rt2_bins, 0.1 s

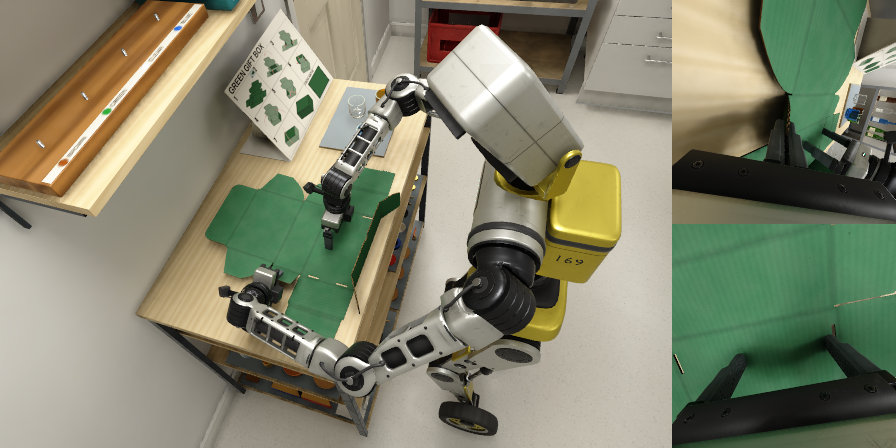R 464 -47 866, 15 0 -99, -1 -100 0, 110. L 558 144 890, 8 -75 -66, -14 -66 74, 2. Base. Camera 120 565 1892, 28 -50 -82, -94 -31 -13

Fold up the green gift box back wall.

0 128 128 128 128 128 128 0 124 128 131 129 107 125 248 128 128 128
